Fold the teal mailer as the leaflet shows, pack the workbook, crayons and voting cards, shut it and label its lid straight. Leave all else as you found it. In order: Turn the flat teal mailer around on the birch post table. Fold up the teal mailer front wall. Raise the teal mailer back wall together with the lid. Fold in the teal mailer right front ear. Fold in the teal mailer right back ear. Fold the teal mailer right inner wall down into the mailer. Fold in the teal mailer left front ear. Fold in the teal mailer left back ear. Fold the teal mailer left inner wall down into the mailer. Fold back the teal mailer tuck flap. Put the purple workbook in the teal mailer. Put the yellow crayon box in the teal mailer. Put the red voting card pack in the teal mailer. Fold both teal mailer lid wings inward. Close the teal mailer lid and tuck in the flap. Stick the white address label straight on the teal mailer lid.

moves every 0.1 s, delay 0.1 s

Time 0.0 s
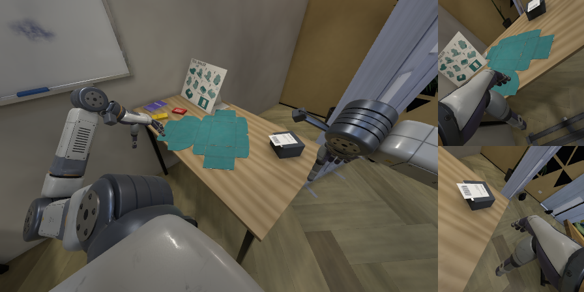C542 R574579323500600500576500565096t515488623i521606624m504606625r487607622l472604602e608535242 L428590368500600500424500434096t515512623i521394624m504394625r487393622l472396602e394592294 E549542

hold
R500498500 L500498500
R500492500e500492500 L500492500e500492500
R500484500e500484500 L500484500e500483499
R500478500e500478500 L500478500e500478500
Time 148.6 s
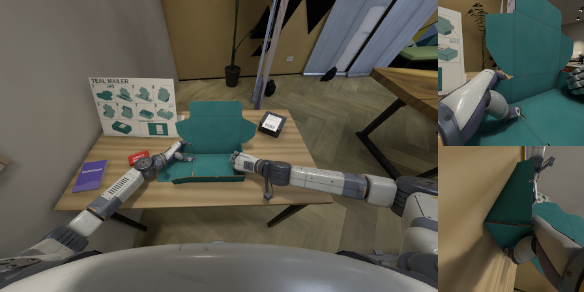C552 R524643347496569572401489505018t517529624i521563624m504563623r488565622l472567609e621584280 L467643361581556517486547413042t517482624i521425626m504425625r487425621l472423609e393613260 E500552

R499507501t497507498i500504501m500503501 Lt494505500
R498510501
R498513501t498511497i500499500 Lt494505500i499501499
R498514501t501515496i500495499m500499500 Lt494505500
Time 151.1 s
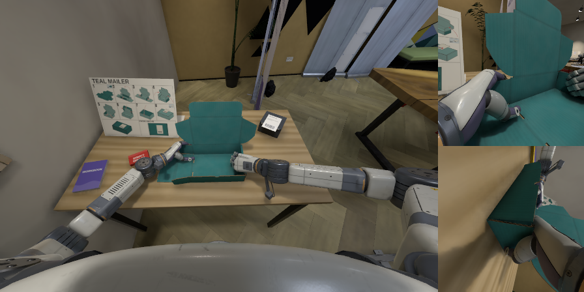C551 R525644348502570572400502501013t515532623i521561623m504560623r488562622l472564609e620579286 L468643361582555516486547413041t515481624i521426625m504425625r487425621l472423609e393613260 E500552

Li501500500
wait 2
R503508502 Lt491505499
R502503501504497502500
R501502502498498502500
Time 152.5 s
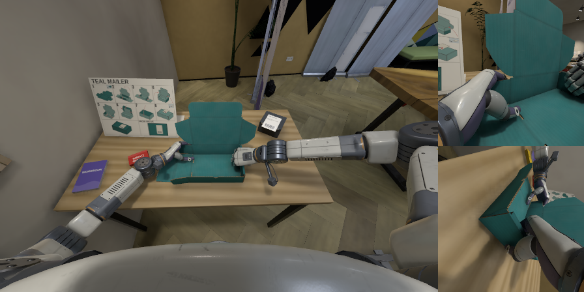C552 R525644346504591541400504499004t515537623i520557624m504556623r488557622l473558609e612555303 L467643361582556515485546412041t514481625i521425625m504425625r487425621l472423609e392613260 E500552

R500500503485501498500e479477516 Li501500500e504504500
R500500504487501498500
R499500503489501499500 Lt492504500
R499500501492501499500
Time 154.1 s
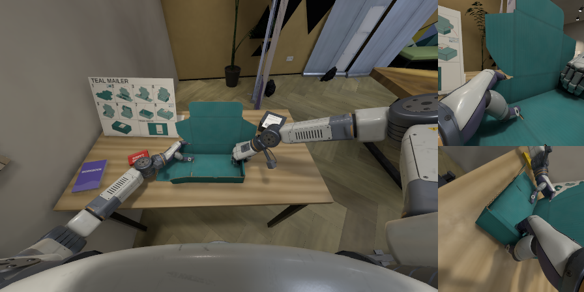C552 R526643346508598515400509498004t515538623i520557624m505557624r487556622l473558609e605548309 L467643361582556516485546413041t515481624i521426625m504425625r487425621l472423609e392612260 E500552

R500501499511501502500i500491496m500495498e513507490
R500501498514501503500t501518493e515514487
R499501498516500504500t501517493i500492497 Lt492505501
R499500499517500504500 Li500500501
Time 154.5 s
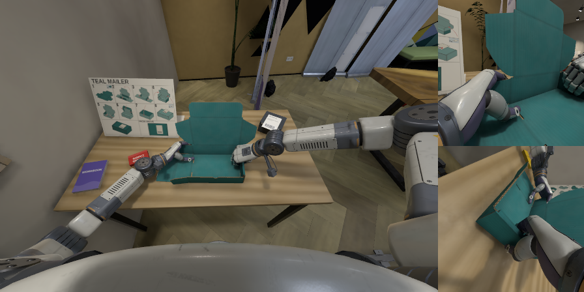C552 R526644345505594532400505501004t515538623i520557623m505557624r488557622l473558609e612554304 L467643361582556516485546413041t515481624i521426625m504425625r487425621l472423609e392612260 E500552

R499500499517500504500
R499500500517501504500r500498499
R498500500517501504500i500493498 Lt493505499
R498500500517500504500i500494498 Li499501499
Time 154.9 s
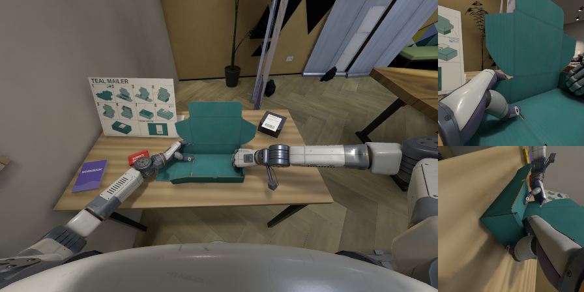C552 R525644345501586551400500502004t515537623i520557623m505557624r488557622l473558609e618566295 L467643361582556515485546412041t515481625i521425626m504425625r487425621l472423609e392612260 E500552

R498501500517500504500t502518493
R498501500517500504500l500499500
R498503500512500503500i500495498
R498506500t498519492 Lt493505500
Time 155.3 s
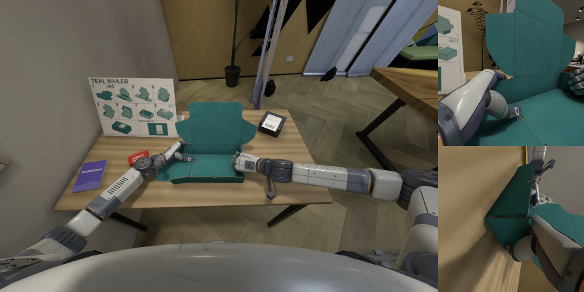C552 R525643346498572570400494502005t518536624i521556623m505556624r488557622l472558609e621580283 L467643360582556515485546412041t515481624i521425625m504425625r487425621l472423609e392612260 E500552

R498510500t496520492i500496498m500496498l501499500
R497513500
R497514500t500520492m500498499r500497499l500499500
R497516501
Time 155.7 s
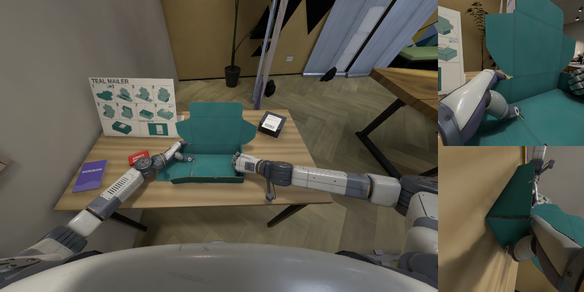C551 R525644346497571571400493503005t517535624i521555623m505556623r488557622l473558609e621581282 L467643361582556516485546413041t514481624i521425625m504425625r487425621l472423609e392612260 E500552

R497517501 Lt494506500
hold
R498516501 Lt494507500i501500501
Lt495507500
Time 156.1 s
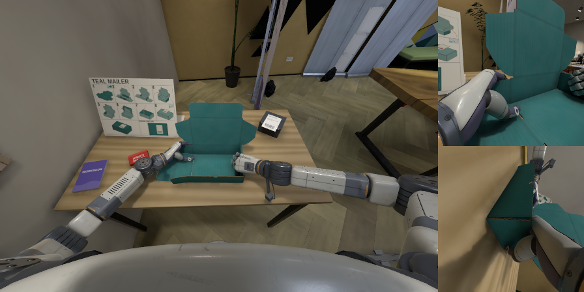C551 R525644346498572570400493503005t515535624i521554623m505556623r487557622l472558609e621581283 L467643361582556516485547413040t514480624i521425625m504425625r487425621l472423609e392613261 E500552

hold
Li500501500
R498514502t502516494i500498499 L501506502500500500500t495508499
R499507502505499499500t501506498i500499500m500499500r500499500 Li500501499
R500498501503499499500t500499500i500501500m500501500r500501500l500501500 Li500501499
R499493501498498499500t500497500i500503500m500503500r500503500l500503500 Lt495507500
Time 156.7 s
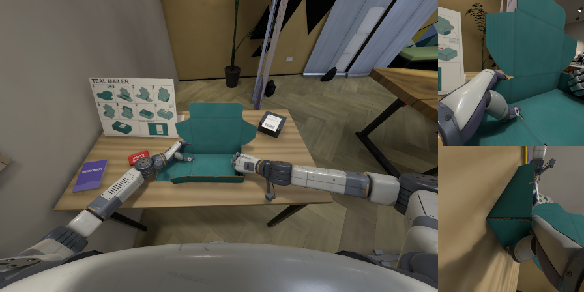C551 R525644346498572569400494504006t515535623i521555623m505556624r487557622l472558609e621581283 L467643361582556516485547413041t515481624i522425626m504425625r487425621l472423609e393613260 E500552

R499490501492498499500t500495500i500504500m500505500r500504500l499505500
R499489501487499498500t500483500i500519501m500513500r500517500l499517500
R500489500485499498500t500472501i500529503m500525502r500529500l500525501 Lt494506501
R500489500484499498500i500526502m500522502r500525500l499523500
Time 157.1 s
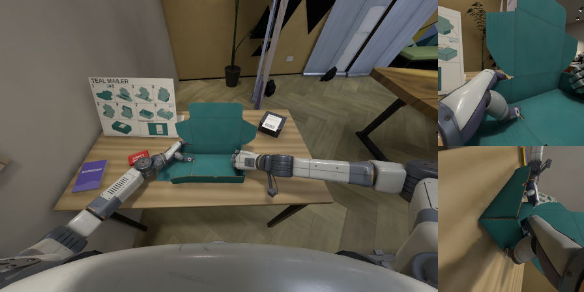C552 R525640345499580560400497502020t515528624i521562623m504563624r487564622l472565610e620572289 L467643361582556516485546413042t515482624i522426625m504425625r487425621l472423609e392613260 E500552

R501489500483500499500t500486500m500517501l501515498 Lt494505501
R501488501483500499500m500509500r500506499l501507498e486454524
R501487501483500499500i500502500
R501485501484500499500e487464515 Le504503499
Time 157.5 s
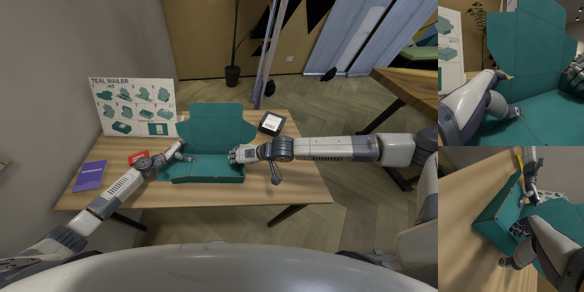C552 R525636343500592539400499502068t515504624i521588625m504587626r487589622l472590609e617554299 L467643361582556516485546413041t516481625i522426625m504425625r487425621l472423609e392613260 E500552

R500483501483501499500e493484506
R500482500482501500500e499496501
R500481499482500501500e497501502
R499485500486500501500
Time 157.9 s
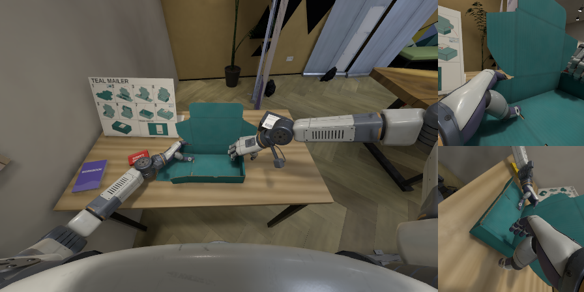C552 R525628343501599513400500503070t515504624i521589626m504589626r487590621l472591608e613545303 L467643361582556516485546413041t516481625i522426625m504425625r487425621l472423609e392612260 E500552

R499489500490500500500
R499494500494500500500
hold
Lt494506499
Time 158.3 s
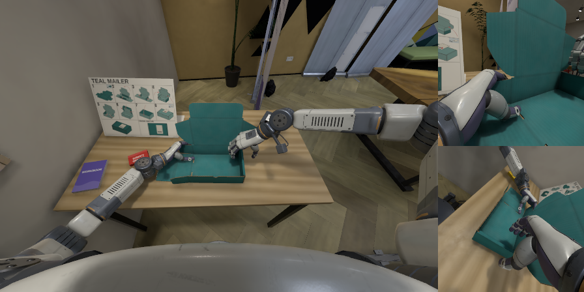C552 R525624342500600500400500502070t515504624i521589626m504589626r487590621l472591608e613545303 L467643361582556516485546413041t516481625i522426625m504425625r487425621l472423609e392612260 E500552

hold
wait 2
R500501500
R500500499
hold
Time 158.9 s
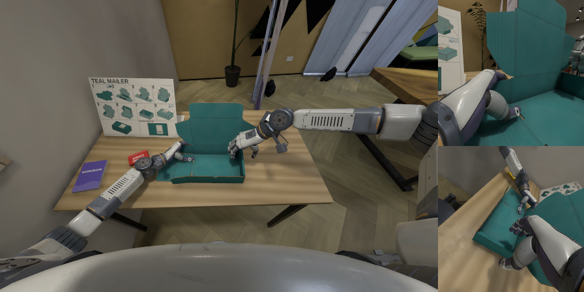C552 R525624342500600500400500502070t515504624i521589626m504589626r487590621l472591608e613545303 L467643361582556516485546413041t516481624i522426625m504425625r487425621l472423609e393613260 E500552

hold
Lt494505501
hold
Le506505497
Lt493505500e513511493
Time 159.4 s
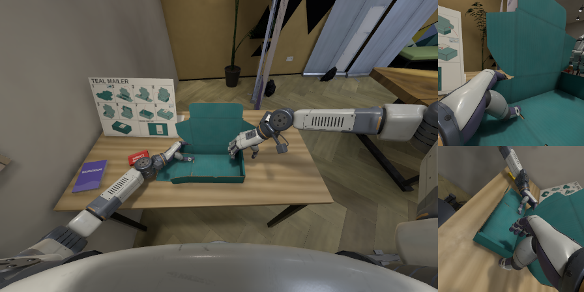C552 R525623341500600500400500502070t515504624i521589626m504589626r487590621l472591608e613545303 L467643361582556516485546413041t516481625i522426625m504425625r487425621l472423609e393613260 E500552

Le520516490
Le524518489
R500501501 Le527519489
Le529518490
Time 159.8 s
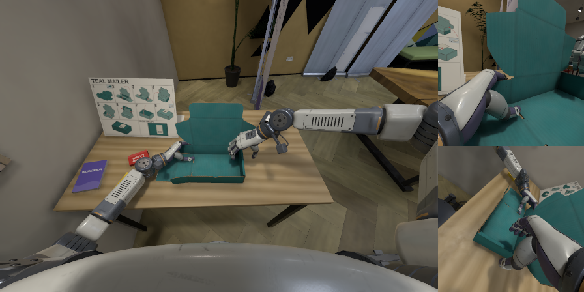C552 R525623341500600500400500502070t515504624i521589626m504589626r487590621l472591608e613545303 L467643361582556516485546413041t516481625i522426625m504425625r487425621l472423609e401619256 E500552

Rt500496500i500505500m500505500r501504500l500504498 L500504500t494510500i499495501m500495500r500495500l500495500e530517491
R502499500499504501500 L496497503t493524498i499483500m500483500r500485501l500484499e522511495
R504496499499508501500r500504500 L490488505t494528497i500483500r500484500l500484498e505503500
R506494498498513502500 L475481505t494528496
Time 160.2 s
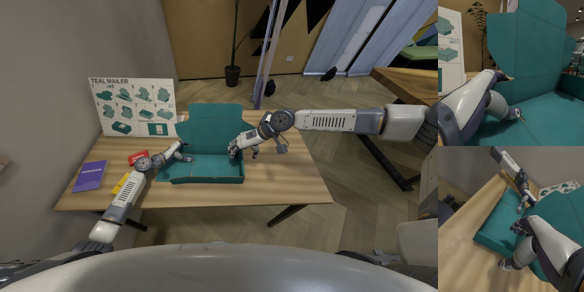C552 R525623341499600499400499506078t515500624i521593626m504593626r488594621l473592608e613545302 L466642361582555516485546413061t514491625i521415626m504414626r487415622l472411609e408623253 E500552

R505493496498516503500t500499500 L461478504t497517497m500496500
R504493496498517503500 L457476499499499501500t502502500i500499500l500498499
R502495497498518502500e504484494 L462476491497498503500t505490503
R500497499497518502500e503487496 L476477476494497506500t505488503
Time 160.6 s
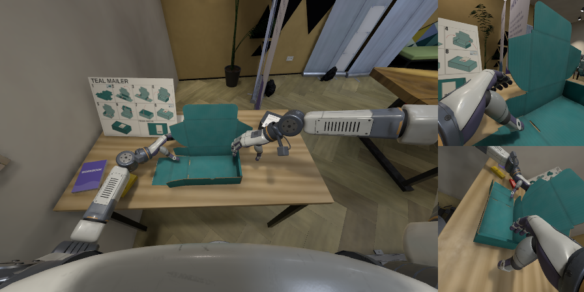C552 R528620339495600497405496529080t515499624i521594626m504594626r487595621l473592608e618541298 L451632361581557516486545412088t511510622i521408625m504408626r487408621l473409609e401619253 E500552

R498497499497517502500e502495497 L491478463491495509500t503491502
R496499498498517502500e503505497 L501479455489494511500
R493499499498518503500e504512497 L505479454489494511500
R491500500497518503500 L506480455489494511500t500499500e475470475
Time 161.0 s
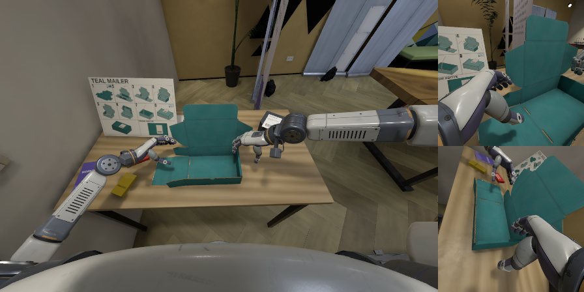C552 R526619339491600496415495553080t515499624i521594626m504594626r487595621l473592608e619539296 L447624345570570513487531406077t515500625i521407625m504408626r487408621l473409609e382606241 E500552

R489501502497518503500 L507483457488494511500e488483478
R487502502498518503500 L513493462488494510500
R487502502498518503500 L521504467488494510500
R487502501498517503500 L527517474489494510500
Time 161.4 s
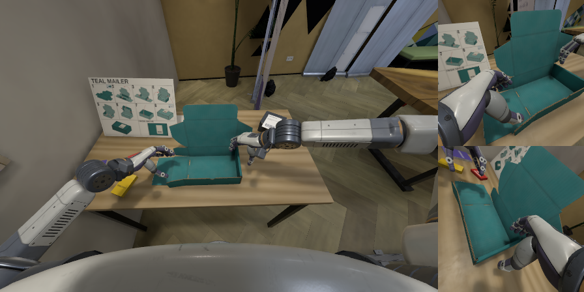C552 R521620339485599495433494574080t515499624i521594626m504594626r487595621l473592608e619545297 L451619327557582506492513401077t515499625i521408625m504408626r487408621l473409609e376598232 E500552

R487502502498518502500 L528527481490495510500
R487502502498518502500 L519538489493497507500
R487502502498518503500 L508545496
R486502501498517503500 L502541499
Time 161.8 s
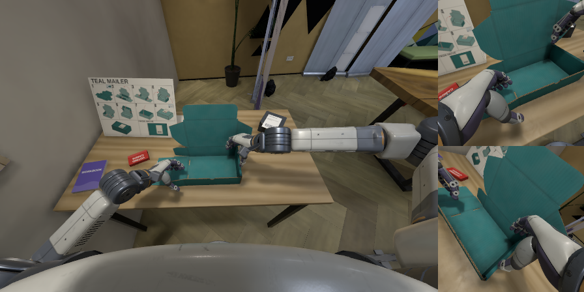C552 R515620340481598496454494589080t515499624i521594626m504594626r487595621l473592608e615554300 L459633320547588499498500400077t515499625i521408625m504408626r487408621l473409609e385609232 E500552

R486502501498517503500e484513512 L500530500
R487502501498518503500e481512513 L500517500
R487503501498518503500e481512513
R486506501498518503500e478515513
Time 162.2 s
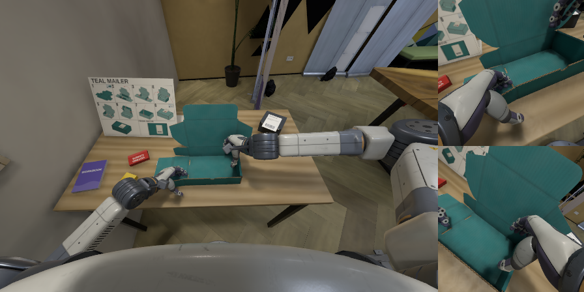C552 R509621341475597500482496598080t515499624i521594626m504594626r487595621l473592608e607561306 L460643320547588499498500400077t515499625i521408625m504408626r487408621l473409609e389611228 E500552

R487512501498517502500e478519511
R490526500498512501500e482524506
R495541500499507501500e487527500
R498550500e491527496
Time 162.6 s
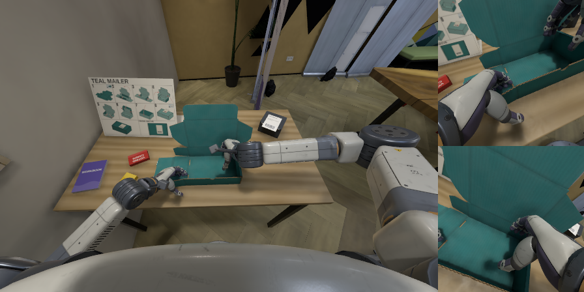C552 R505629341473596502500498600080t515499624i521594626m504594626r487595621l473592608e601567309 L460643320547588499498500400077t515499625i521408625m504408626r487408621l473409609e389611228 E500552

R500549500
R500537500500500500500
R501521499
R500515499l499502499
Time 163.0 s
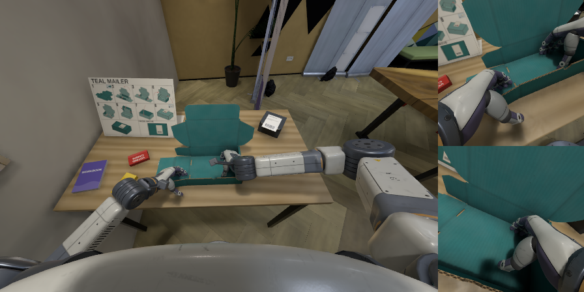C552 R504646342473596504502496600079t515499624i521594626m505593625r488594621l473592608e597579307 L460643320547588499498500400077t515499625i521408625m504408626r487408621l473409609e388611229 E500552

R500518499m499502500r500501501l499503499
R500519499
Rl499504498
Rm499503501l499505498
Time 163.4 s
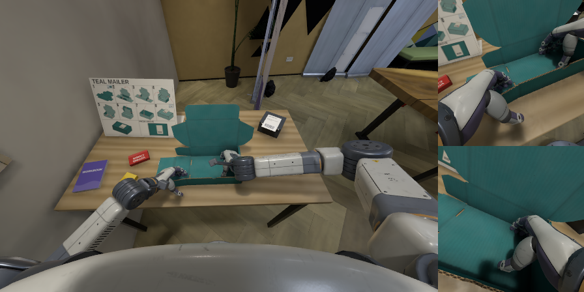C551 R504646343473596504502496600080t515498624i521594626m505593625r488594621l472594607e597579308 L460643320547588500498501400077t515499625i521408625m504408626r487408621l473409609e388611229 E500552

Rr500502502
Rt500502501m499504501
Rm498504501r500503502l500502499
Rm498504501 L499501504
L499501506
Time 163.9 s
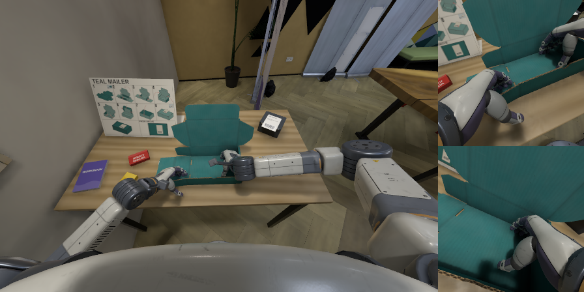C551 R504646343474596505502496600080t515499625i521594626m504594625r488594622l472598606e597579308 L460643320547588500498501400077t515499625i521408625m504408626r487408621l473409609e388611229 E500552

Rt500502500r499504501l500499500
Ri500499500m500501500r500502500l500498501
Rt500507501i500497501m500498500
Rt500510501i500495501m500497500r500501500
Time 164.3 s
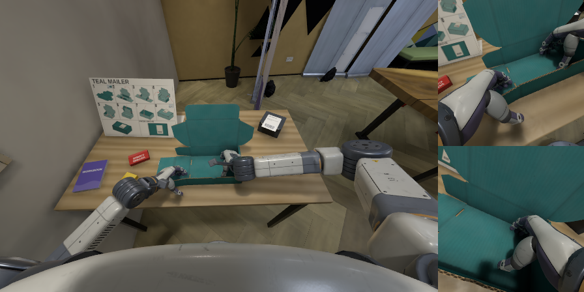C551 R504646343474596505502495600080t515499624i521594626m504594626r488594622l473596607e597579308 L460643321547588500498501400077t515499625i521408625m504408626r487408621l473409609e388611230 E500552

R500519499t500507501i500498500m500498500
R503519500 L502502505
R506519502 L505502506
R511519504t499505501i500501500 L511501508
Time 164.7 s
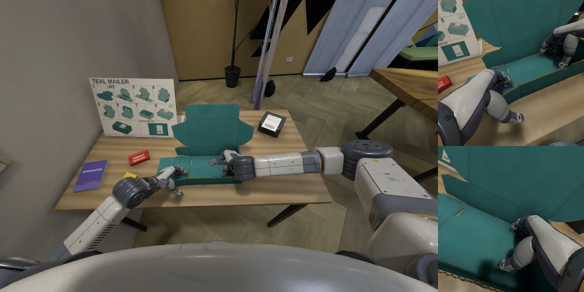C551 R505646343473596504502496600079t516499625i521590626m505594625r489593621l472596607e597579308 L460643321547588500498501400077t515499625i521408625m504408626r487408621l473409609e390612231 E500552

R518519508t499504501i500502500m499499501e511499493 L515501510
R523518511t498504500m499500500e514497492 L517501511
R526518512t497505500e516498490 L518501511
R523518509t497508500i500498500m499499500e514500490 L515501510
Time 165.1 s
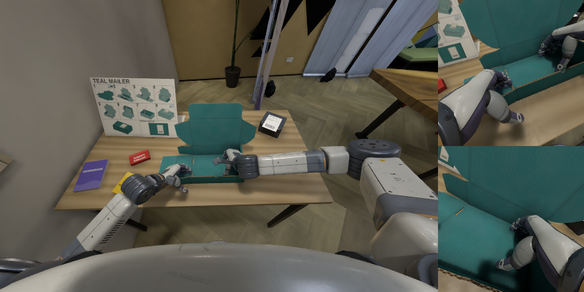C551 R509646345474596504501496600079t519498625i521592626m505594625r489593621l473596607e602576307 L467643324547588500498501400077t515499625i521408625m504408626r487408621l473409609e396617235 E500552

R519518506t496507501i500499500e511500492 L510502507
R513518504t496505501m499499501e507503493 L505502505
Rt495504501i500501500
Rt495503500i500502500 L502501503
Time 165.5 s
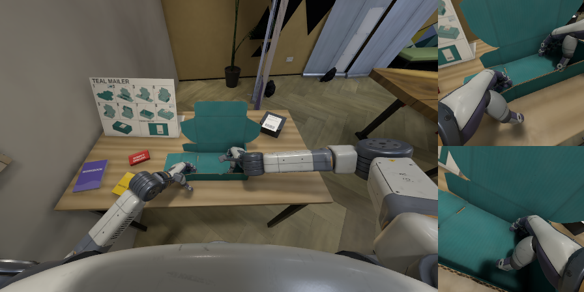C551 R513646347474597504501496600078t520500625i521591626m505594625r489593621l473596607e603575306 L470644326547588499498501400077t515499625i521408625m504408626r487408621l473409609e398618237 E500552

Rt495502500
Rt495503500
hold
Rt495503500
Rt495502500m499500500 L502502502
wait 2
L502501503
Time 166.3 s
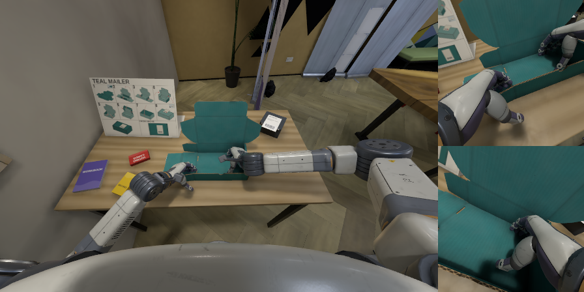C551 R513646347474596505501495600080t520499624i521593626m505594625r489593621l473596607e603575306 L470644326547588500498501400077t515499625i521408625m504408626r487408621l473409609e399619237 E500552

Rt495501500
L498501506
L492501511500499500500
L484502517
L477502521499499500500
L478501527499499500500
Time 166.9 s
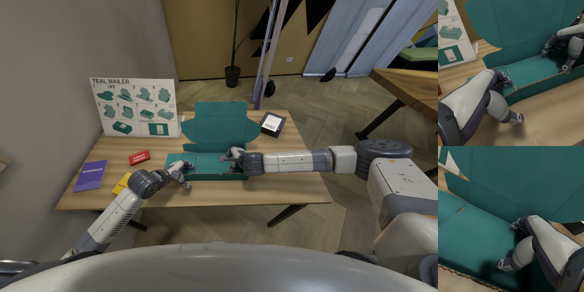C551 R513646347474596505501495600080t520499624i521593626m505594625r489593621l473596607e603575306 L467644329547588500499501400077t515499625i521408625m504408626r487408621l473409609e397617238 E500552

L487501533
L500501535
L513502534
L523502529t500498500
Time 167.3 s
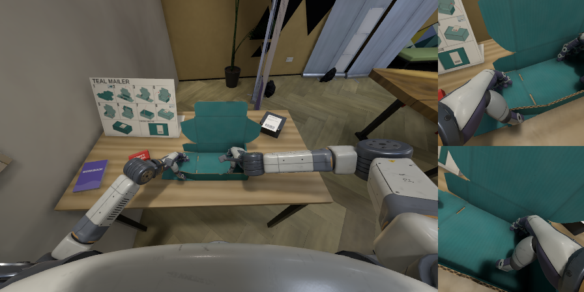C551 R513646347474596505501495600080t520499624i521593626m505594625r489593621l473596607e604575306 L461644341547588500499500400078t515500624i521408625m504408626r487408621l473409609e395616247 E500552

L531502521
L535502511t501496500
L535501500
L531501492t502497500
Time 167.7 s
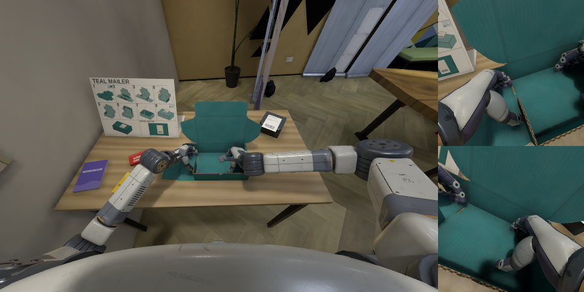C551 R513646347474596505501495600080t520499624i521593626m505594625r489593621l473596607e603575306 L474644349547588500499500400077t513499624i521408625m504408626r487408621l473409609e407622257 E500552

L523502489
L514502491t503500500
hold
L501502503t502502500
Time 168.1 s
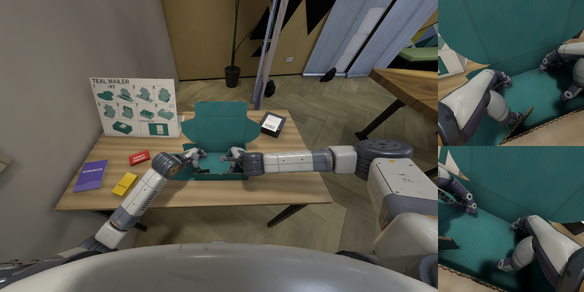C551 R513646347474596505501495600080t520499624i521593626m505594625r489593621l473596607e603575306 L481644344547588500499501400074t514496624i521408625m504408626r487408621l473409609e411624256 E500552

L496502508
L490502512t501502500
L485501515t500503500
L482502514
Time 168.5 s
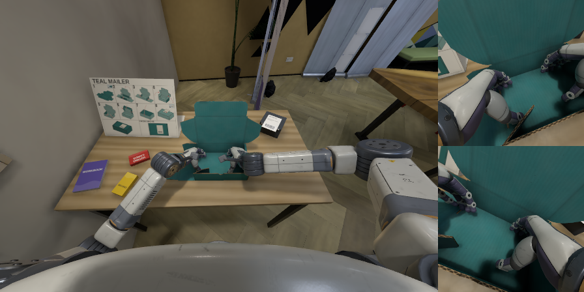C551 R513646347474596505501495600080t520499624i521593626m505594625r489593621l473596607e603575306 L480644346547588500500500400075t516497624i521408625m504408626r487408621l473409609e410623256 E500552

L480502510
L479502505t499501500
L479502500t499500500
L475502500
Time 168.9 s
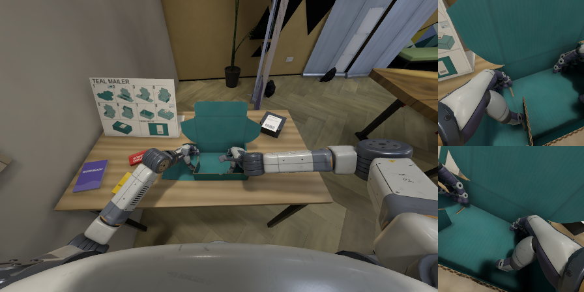C551 R513646347474596505501495600080t520499624i521593626m505594625r489593621l473596607e603575306 L470644349547588500499501400077t516499624i521408625m504408626r487408621l473409609e402620256 E500552

L471501503
L467500507
L465501508
L469501513
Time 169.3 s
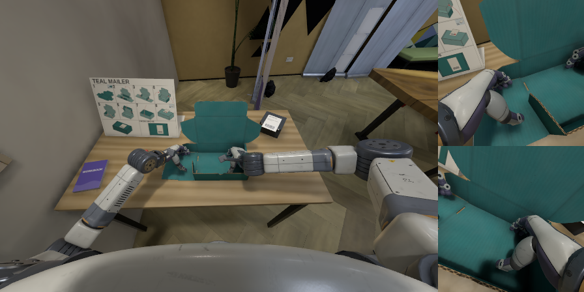C551 R513646347474596505501495600080t520499624i521593626m505594625r489593621l473596607e603575306 L458643349547588500500501400077t515499624i521408625m504408626r487408621l473409609e396616254 E500552

L477501523
L486501532
L494501537
L501502539
